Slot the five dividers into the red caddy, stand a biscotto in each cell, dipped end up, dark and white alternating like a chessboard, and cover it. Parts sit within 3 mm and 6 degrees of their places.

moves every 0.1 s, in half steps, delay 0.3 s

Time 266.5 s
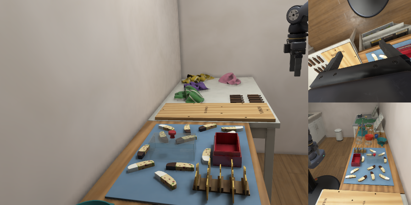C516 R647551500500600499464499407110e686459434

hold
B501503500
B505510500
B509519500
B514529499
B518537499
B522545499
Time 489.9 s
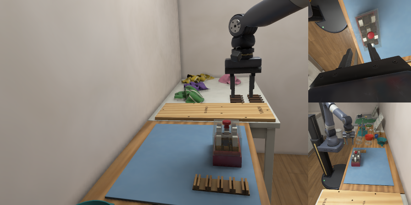C516 R574557448500600499404500527046e615462384

done
